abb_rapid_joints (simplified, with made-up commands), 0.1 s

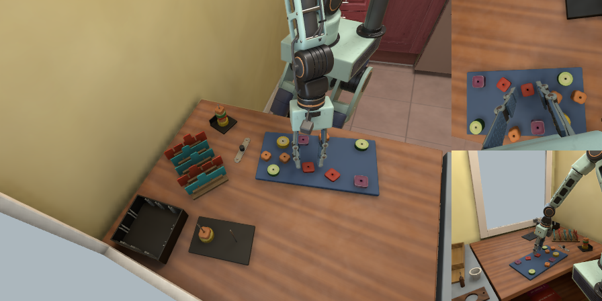R joints 4 28 36 127 -40 18 23, 421 223 60, 20 18 -96, 65 -76 -1, 47. Torso joints 306. Base. Camera 794 404 689, -32 -51 -80, -67 72 -19
MoveAbsJ [3.9,27.8,35.7,127.2,-40.3,18.1,23.1], v10, fine, tool0;
g_MoveTo 47.1;
Set_torso [306.1];
Set_base [0.0,0.0,0.0];

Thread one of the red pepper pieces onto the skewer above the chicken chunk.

MoveAbsJ [2.9,28.2,34.6,127.2,-41.0,17.5,23.7], v50, fine, tool0;
Set_base [-0.1,0.1,0.0];
